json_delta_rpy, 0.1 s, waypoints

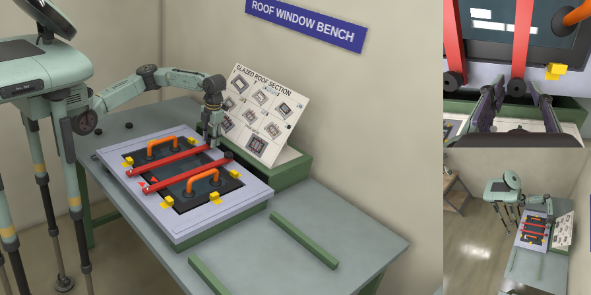R 618 -331 133, 0 0 -100, 4 100 0, 48. Base. Camera -386 -1246 953, 65 55 -53, 68 -73 8

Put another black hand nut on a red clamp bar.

{"arm": {"position": {"x": 0.0, "y": 0.0, "z": 20.0}, "rotation": {"roll": 0.0, "pitch": 0.0, "yaw": 0.2}}, "base": {"forward": 0.1, "left": 0.0, "turn_left": 0.0}}
